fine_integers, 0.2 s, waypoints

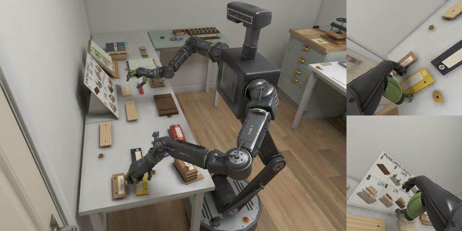R 525 -379 175, 64 -20 -74, 71 -23 67, 60, tips 15 9 124, 23 84 125, 6 84 125, -10 40 66, -22 39 59. L 571 238 41, 0 1 -100, -100 3 0, 60, tips 15 -9 125, 24 -84 125, 6 -84 125, -10 -40 66, -21 -39 60. Base. Camera 602 979 927, -19 -78 -60, -97 23 1
52497,-37929,17481,20147,14661,5710,5951,1479,936,12404,2339,8402,12522,620,8372,12484,-951,4038,6629,-2156,3914,5947,57101,23844,4062,-21833,22539,140,6007,1451,-903,12459,2391,-8383,12535,629,-8436,12507,-975,-4028,6606,-2138,-3928,5981,0,0,0

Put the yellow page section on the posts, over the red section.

52503,-37932,17473,20147,14663,5706,5932,1493,991,12406,2336,8378,12521,614,8352,12490,-954,4050,6631,-2073,3876,5958,57025,23855,2159,-21856,22544,174,6029,1463,-885,12458,2388,-8399,12536,625,-8384,12510,-979,-4043,6608,-2077,-3931,5918,-2,-21,-2
